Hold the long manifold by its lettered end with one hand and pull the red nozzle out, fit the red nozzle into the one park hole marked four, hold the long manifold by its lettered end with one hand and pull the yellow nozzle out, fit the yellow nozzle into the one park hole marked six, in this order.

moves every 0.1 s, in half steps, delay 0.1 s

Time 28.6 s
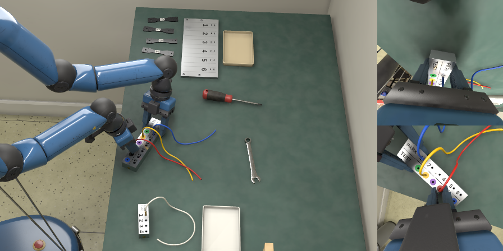C551 R470893545531594516546500411016e395826482 L484900566484593468590500456050e419832563

hold
hold
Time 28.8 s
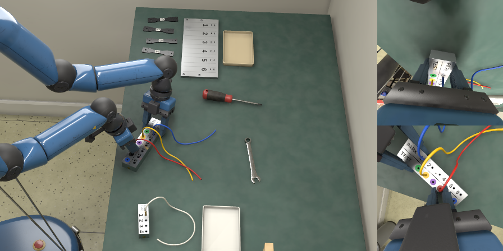C551 R470893545531594516546500411006e395826482 L484900566484593468590500456050e419832563

hold
hold
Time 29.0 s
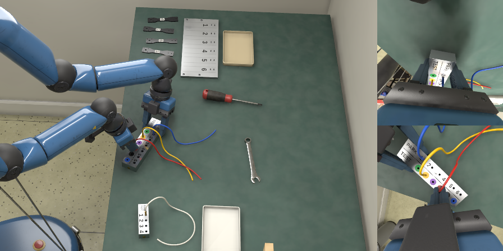C551 R470893545531594515545500411004e395826482 L484900566484593468590500456050e419832563

R503500502500500500500
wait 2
R503498502
R503494502
R503490502
R503486502
